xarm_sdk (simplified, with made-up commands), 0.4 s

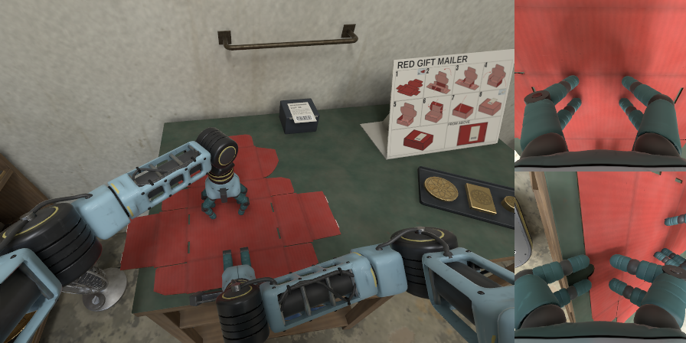R 340 2 5, 56 2 -83, 83 2 56, 22, tips 19 -20 109, 19 19 109, -19 19 109, -19 -19 109. L 522 18 17, 0 0 -100, 3 -100 0, 58, tips 18 37 131, 19 -37 131, -19 -37 131, -19 37 131. Base. Camera 126 -11 594, 66 -9 -74, -14 -99 0
right.set_servo_cartesian([340.3, 1.7, 4.9, 145.9, -0.2, 91.7])
right.set_gripper_position(169)
right.move_thumb(18.6, -19.6, 108.8)
right.move_index(18.6, 18.8, 109.1)
right.move_middle(-18.6, 19.1, 109.2)
right.move_ring(-18.6, -19.5, 108.7)
left.set_servo_cartesian([522.2, 18.5, 17.3, -180.0, -0.3, 1.7])
left.set_gripper_position(440)
left.move_thumb(18.3, 37.1, 131.2)
left.move_index(18.6, -37.0, 131.3)
left.move_middle(-18.6, -37.0, 131.1)
left.move_ring(-18.6, 37.2, 131.1)
base.move(0.0, 0.0, 0.0)

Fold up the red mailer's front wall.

right.set_servo_cartesian([347.8, 1.8, 9.3, 142.4, -0.1, 92.0])
right.set_gripper_position(168)
right.move_thumb(18.6, -18.9, 109.5)
right.move_index(18.6, 18.9, 109.6)
right.move_middle(-18.6, 18.9, 109.2)
right.move_ring(-18.6, -20.0, 109.6)
left.set_servo_cartesian([521.0, 19.4, 6.9, -180.0, 0.1, 1.7])
left.set_gripper_position(433)
left.move_thumb(19.3, 37.1, 131.2)
left.move_index(18.6, -36.3, 131.1)
left.move_middle(-18.6, -36.2, 131.9)
left.move_ring(-18.6, 36.3, 132.1)
base.move(0.2, 0.0, 0.0)
